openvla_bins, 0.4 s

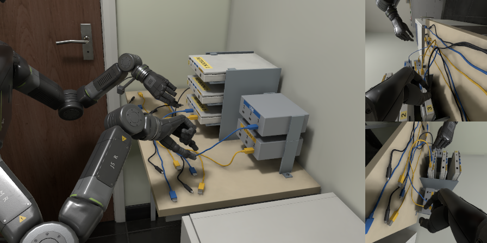R 27 78 875, 75 62 21, 18 -51 84, 12, tips 15 27 125, 15 66 125, 6 43 74, -10 40 66, -21 39 59. L -28 -64 1204, 75 51 43, -26 -37 89, 0, tips 12 -38 125, 16 -58 127, 6 -44 68, -10 -42 60, -22 -40 54. Base. Camera 576, 4 -89 -46

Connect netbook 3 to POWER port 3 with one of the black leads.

128 128 128 128 128 128 33 128 128 128 128 128 128 128 128 128 128 128 128 128 128 128 134 128 129 128 128 128 0 128 129 129 128 127 128 128 128 128 128 128 128 128 128 128 128 128 128
